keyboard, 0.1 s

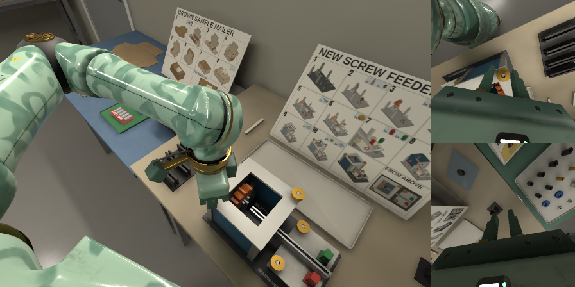R 546 322 31, 0 100 0, 26 0 -96, 22. L -11 396 199, -1 100 -1, -16 1 99, 35. Base. Camera 1383, 0 76 65, 100 0 0

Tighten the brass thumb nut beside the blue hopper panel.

L> q11
